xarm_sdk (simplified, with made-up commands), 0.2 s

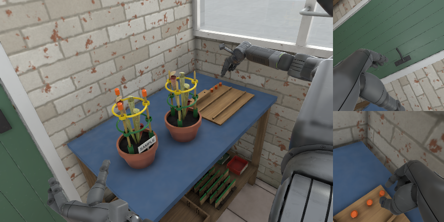R 552 -681 103, 36 16 -92, 40 -92 0, 12, tips 15 28 124, 16 66 126, 7 44 74, -10 40 66, -21 39 60. L 447 305 305, 81 -57 8, -58 -81 10, 96, tips 15 12 123, 21 -106 124, 4 -106 125, -13 -107 122, -28 -104 102. Base. Camera 73 434 679, 53 -63 -56, -80 -59 -9
right.set_servo_cartesian([552.0, -681.1, 102.9, -179.9, -23.4, 23.5])
right.set_gripper_position(104)
right.move_thumb(15.1, 27.9, 124.1)
right.move_index(15.6, 65.8, 125.6)
right.move_middle(6.6, 43.5, 74.3)
right.move_ring(-9.7, 40.5, 66.1)
right.move_little(-21.4, 38.6, 59.8)
left.set_servo_cartesian([447.1, 304.6, 304.8, 50.4, -82.7, 94.1])
left.set_gripper_position(850)
left.move_thumb(15.0, 12.0, 123.1)
left.move_index(21.1, -105.6, 124.2)
left.move_middle(4.0, -106.2, 125.3)
left.move_ring(-12.6, -106.9, 121.5)
left.move_little(-28.2, -104.4, 102.2)
base.move(0.0, 0.0, 0.0)

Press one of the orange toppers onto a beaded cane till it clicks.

right.set_servo_cartesian([544.9, -700.3, 75.8, -180.2, -23.1, 22.3])
right.set_gripper_position(105)
right.move_thumb(15.2, 28.1, 124.9)
right.move_index(15.5, 65.5, 125.6)
right.move_middle(6.6, 42.6, 73.8)
right.move_ring(-9.7, 40.7, 65.3)
right.move_little(-21.2, 38.6, 59.8)
left.set_servo_cartesian([447.3, 304.6, 304.7, 50.6, -82.7, 94.0])
base.move(-0.1, 0.0, 0.0)
